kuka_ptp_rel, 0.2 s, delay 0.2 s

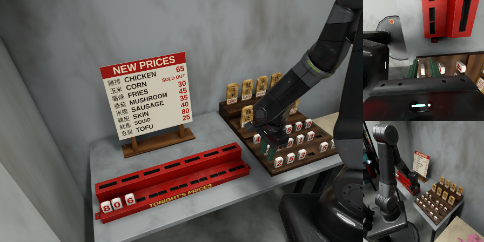R joints -44 26 124 1 30 -68, 305 147 67, -1 0 -100, 93 36 -1, 28. Torso joints 490. Base. Camera -294 399 685, 79 5 -61, 3 -100 -5

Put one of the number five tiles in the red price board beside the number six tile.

PTP_REL {A1 7.08, A2 0.77, A3 0.11, A4 -0.11, A5 -0.89, A6 -6.98}
